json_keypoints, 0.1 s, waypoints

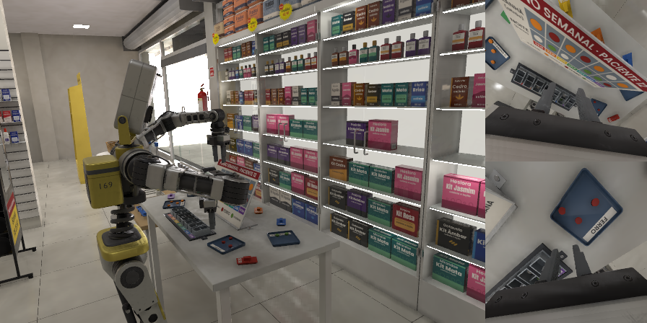R 305 -129 70, 0 0 -100, -47 -88 0, 26. L 460 99 283, 0 0 -100, 34 -94 0, 40. Base. Camera -178 -1306 589, 47 86 -20, 87 -48 -5
{"right": {"points": [304.8, -129.1, 189.6, 315.8, -108.8, 69.6, 294.2, -149.6, 69.6]}, "left": {"points": [459.4, 99.4, 402.5, 470.1, 70.9, 282.6, 449.5, 127.3, 282.5]}, "base": [0.0, 0.0, 0.000]}

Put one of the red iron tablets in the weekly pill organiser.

{"right": {"points": [319.4, -183.1, 189.6, 334.3, -165.4, 69.6, 305.0, -201.1, 69.6]}, "left": {"points": [458.7, 98.9, 402.4, 469.4, 70.6, 282.5, 448.7, 126.9, 282.3]}, "base": [-0.1, 0.1, 0.000]}
